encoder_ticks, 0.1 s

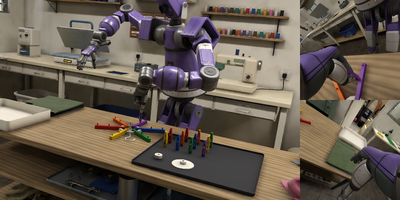R joints 21 115 -35 121 98 -17 3, 371 -389 222, 0 0 -100, 95 30 0, 96, tips 15 -12 123, 21 106 124, 4 106 125, -13 107 122. L joints 51 48 -52 102 94 -81 -78, 349 144 82, 0 -2 -100, 45 89 -2, 0, tips 14 -36 124, 17 -56 126, 7 -45 63, -10 -38 59. Torso joints 508. Base. Camera 1321 1367 489, -63 -75 -22, -78 62 9
2283,3362,1652,3425,3163,1854,2083,96,15,-12,123,21,106,124,4,106,125,-13,107,122,2628,2594,1458,3207,3114,1132,1163,0,14,-36,124,17,-56,126,7,-45,63,-10,-38,59,508,0,0,2048

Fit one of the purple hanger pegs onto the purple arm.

2282,3362,1652,3425,3162,1853,2084,96,15,-12,123,21,106,124,4,106,125,-13,107,122,2623,2593,1456,3202,3111,1136,1157,0,20,-68,109,22,-25,109,7,-45,63,-10,-38,59,508,0,0,2048
